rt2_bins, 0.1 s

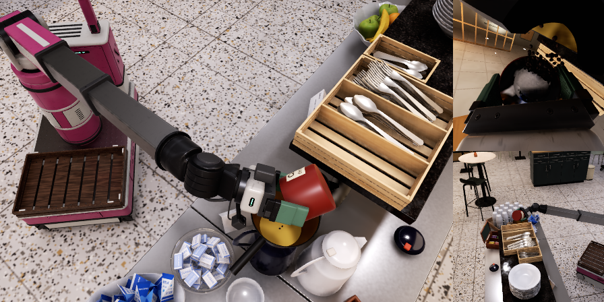R 865 854 359, 33 94 -11, -80 22 -55, 91. Camera 1108 695 950, -53 5 -85, 10 99 0

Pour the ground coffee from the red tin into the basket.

0 128 127 129 137 128 128 34
